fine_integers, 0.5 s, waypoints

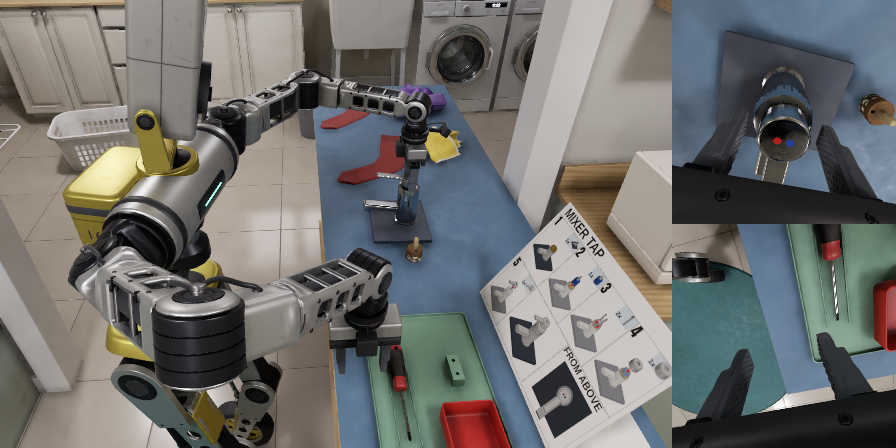R 406 -157 181, 1 0 -100, 97 25 1, 58. L 448 479 150, 1 0 -100, 22 -98 0, 62. Base. Camera 456 -670 882, -14 77 -62, 98 18 0
40642,-15679,18117,19234,24775,70,5826,44820,47887,15022,31214,3503,86,6230,0,0,0

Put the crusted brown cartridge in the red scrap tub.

40683,-15601,18071,19306,24823,86,5826,46042,42479,20506,31189,-3571,107,2830,-69,1,1
